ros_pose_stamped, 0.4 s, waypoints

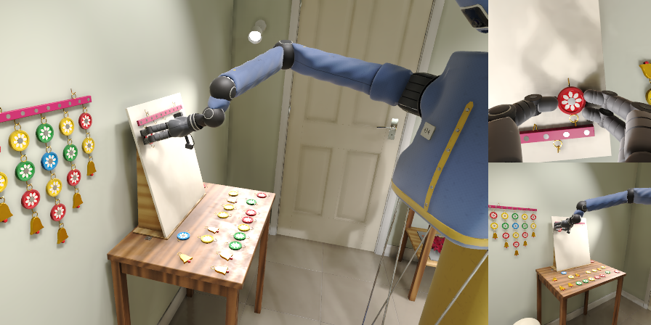R 1012 -341 381, 87 -29 -39, 38 91 17, 39, tips 0 -30 157, 15 32 161, -15 32 161. Base. Camera 771 805 720, -9 -93 -35, -100 7 6
pose: {position: {x: 1.0120, y: -0.3411, z: 0.3806}, orientation: {x: 0.209, y: 0.808, z: -0.037, w: 0.549}}
gripper: {position: 0.0388}
thumb: {thumb_x: 0.0000, thumb_y: -0.0296, thumb_z: 0.1575}
index: {index_x: 0.0152, index_y: 0.0317, index_z: 0.1612}
middle: {middle_x: -0.0152, middle_y: 0.0317, middle_z: 0.1609}
base: {forward: 0.0000, left: 0.0000, turn_left: 0.000}

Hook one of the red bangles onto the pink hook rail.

pose: {position: {x: 1.0109, y: -0.3403, z: 0.3804}, orientation: {x: 0.208, y: 0.809, z: -0.037, w: 0.549}}
gripper: {position: 0.0420}
thumb: {thumb_x: 0.0000, thumb_y: -0.0317, thumb_z: 0.1575}
index: {index_x: 0.0152, index_y: 0.0337, index_z: 0.1613}
middle: {middle_x: -0.0152, middle_y: 0.0337, middle_z: 0.1610}
